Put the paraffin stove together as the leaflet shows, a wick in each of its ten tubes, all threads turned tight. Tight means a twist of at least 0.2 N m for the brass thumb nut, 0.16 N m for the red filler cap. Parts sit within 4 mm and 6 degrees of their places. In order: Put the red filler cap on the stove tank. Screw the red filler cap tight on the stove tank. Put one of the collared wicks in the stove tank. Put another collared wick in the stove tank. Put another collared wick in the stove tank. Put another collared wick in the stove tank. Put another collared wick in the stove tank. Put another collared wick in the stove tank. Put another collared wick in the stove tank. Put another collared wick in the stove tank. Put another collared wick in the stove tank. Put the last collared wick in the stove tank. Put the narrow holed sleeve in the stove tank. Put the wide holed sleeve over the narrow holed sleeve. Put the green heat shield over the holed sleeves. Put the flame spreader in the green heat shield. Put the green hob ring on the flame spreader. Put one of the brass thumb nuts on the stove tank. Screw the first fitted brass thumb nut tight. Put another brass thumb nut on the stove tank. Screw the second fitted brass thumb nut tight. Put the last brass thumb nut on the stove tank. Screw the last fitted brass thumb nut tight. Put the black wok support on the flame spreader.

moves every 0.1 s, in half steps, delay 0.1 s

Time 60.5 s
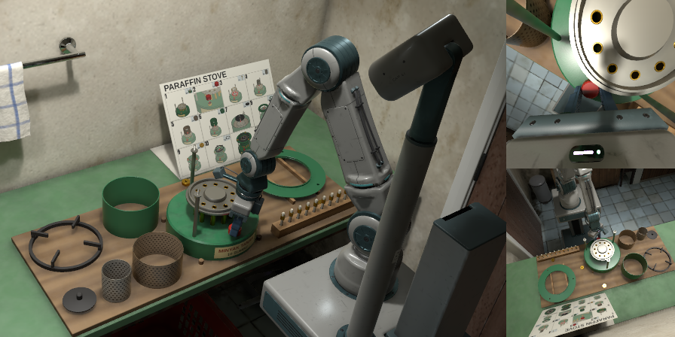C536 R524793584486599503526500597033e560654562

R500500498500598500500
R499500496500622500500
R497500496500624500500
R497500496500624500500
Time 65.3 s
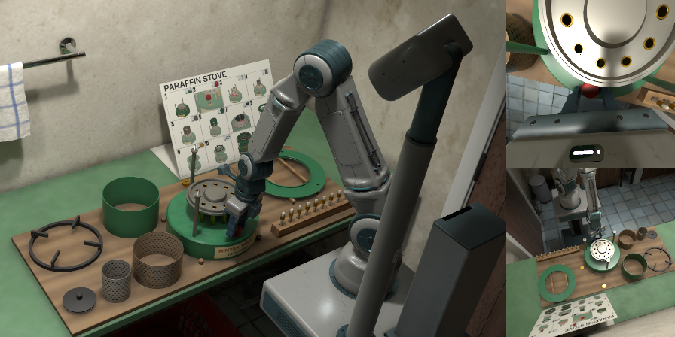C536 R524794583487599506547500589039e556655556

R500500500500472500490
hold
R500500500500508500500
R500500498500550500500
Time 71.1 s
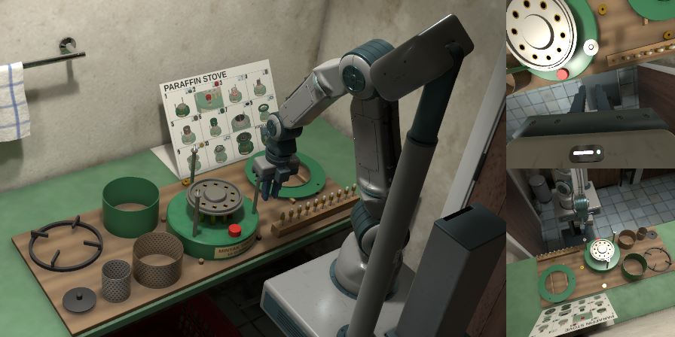C536 R545769592497600505587500549018e575644538

R556560575495484497500e433534579
R542574566493484497500
R527576544495486497500
R513568522498490498500
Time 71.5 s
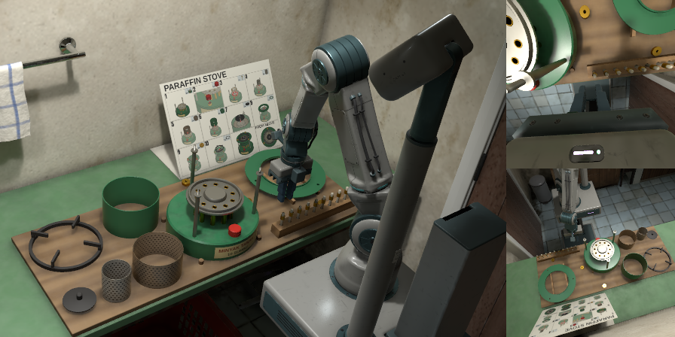C536 R556782607499600500581500558018e564650554

R503544506
R500522500
R500508500
hold
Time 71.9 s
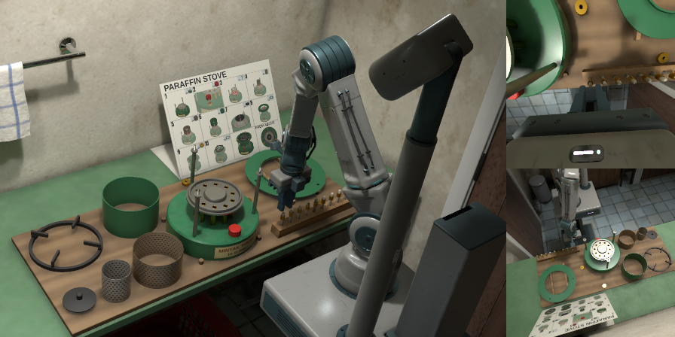C536 R557791608500600500580500561018e559656564

hold
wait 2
R500508500
R498516500
R498520500
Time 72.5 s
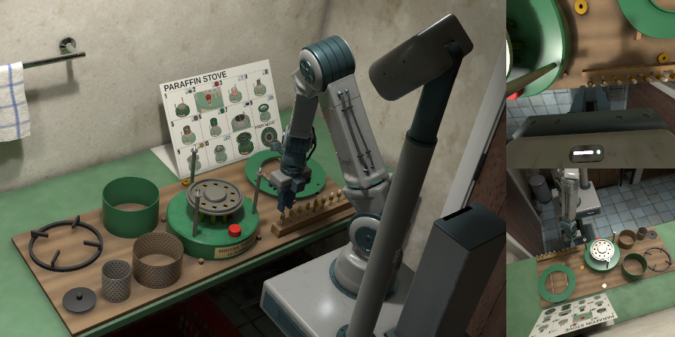C536 R557791608499600500580500561018e559656565

R498520500
R502518500
R500514500
R500508500
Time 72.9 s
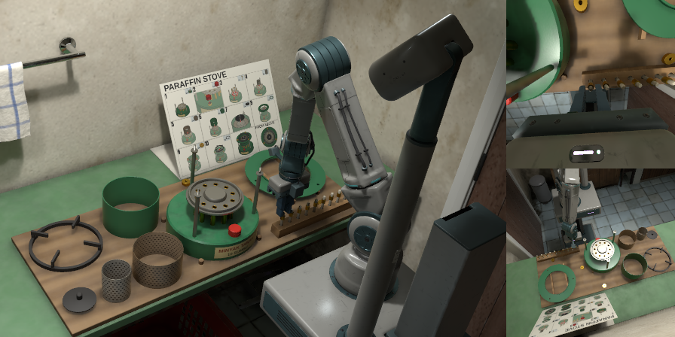C536 R557795608500600500580500560018e557658568

hold
hold
hold
R500500500500500500489
hold
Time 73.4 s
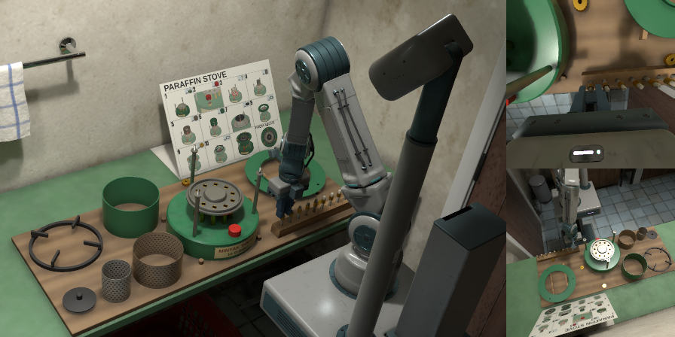C536 R557796608499600500580500560018e557659569

hold
hold
R500486500
R500460500
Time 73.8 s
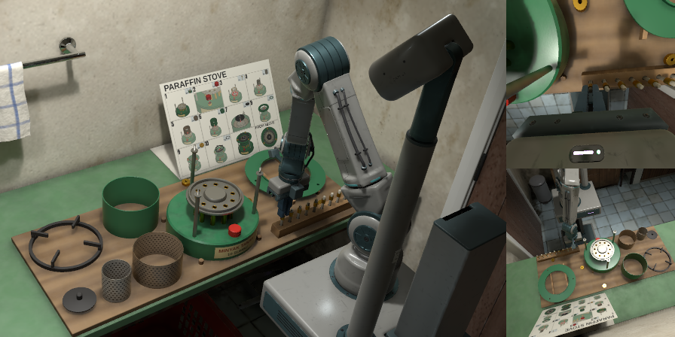C536 R557796608500600500580500560007e557659569

R500430500
R500408500
R493398505
R479398511
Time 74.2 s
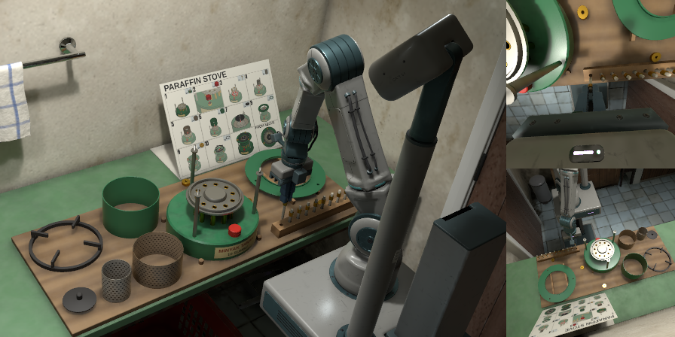C536 R557781608499600500580500561007e562652559

R462404518e529478451
R449412524
R435422528
R426430529
